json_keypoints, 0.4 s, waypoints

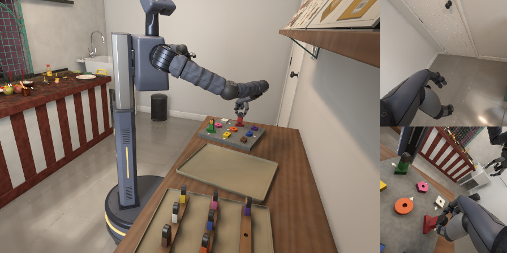R 580 -117 102, 10 8 -99, -64 77 0, 12, tips 16 29 124, 16 66 125, 7 45 63, -10 43 56, -22 42 51. L 418 330 242, 0 0 -100, -92 -38 0, 51, tips 15 -13 124, 24 -79 125, 6 -80 125, -10 -40 66, -21 -39 60. Base. Camera -213 -1350 597, 32 86 -39, 94 -33 5
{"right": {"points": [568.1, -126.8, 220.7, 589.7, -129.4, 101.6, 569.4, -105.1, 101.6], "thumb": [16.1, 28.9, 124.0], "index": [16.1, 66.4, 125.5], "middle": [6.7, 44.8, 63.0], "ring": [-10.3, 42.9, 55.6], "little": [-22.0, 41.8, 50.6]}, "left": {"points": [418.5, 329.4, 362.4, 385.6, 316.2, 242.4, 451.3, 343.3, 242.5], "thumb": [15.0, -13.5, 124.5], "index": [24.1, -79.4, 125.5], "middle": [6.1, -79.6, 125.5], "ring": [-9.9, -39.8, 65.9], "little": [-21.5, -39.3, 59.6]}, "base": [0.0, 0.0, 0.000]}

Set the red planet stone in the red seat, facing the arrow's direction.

{"right": {"points": [567.6, -126.0, 211.7, 585.6, -124.1, 92.7, 572.8, -108.7, 92.6], "thumb": [17.7, 44.1, 119.3], "index": [17.3, 50.8, 120.3], "middle": [6.7, 44.9, 63.0], "ring": [-10.7, 42.3, 56.2], "little": [-21.3, 40.9, 51.3]}, "left": {"points": [418.2, 329.6, 362.5, 385.1, 316.3, 242.4, 451.3, 343.6, 242.5], "thumb": [15.1, -14.3, 124.4], "index": [24.1, -79.6, 125.5], "ring": [-9.9, -39.9, 65.4], "little": [-21.3, -39.3, 59.6]}, "base": [0.0, 0.0, -0.001]}
